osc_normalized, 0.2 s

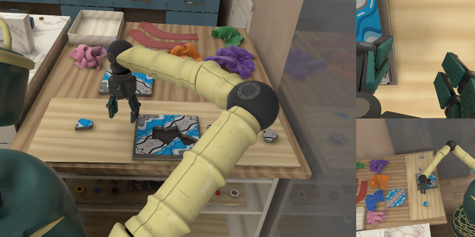R 590 227 896, 1 0 -100, -39 92 -1, 67. Base. Camera -63 -492 1615, 64 47 -60, 63 -77 6

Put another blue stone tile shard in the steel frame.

[-0.229, 0.288, 0.001, 0.004, 0.006, 0.124, -0.20, 0.000, 0.000, 0.000]
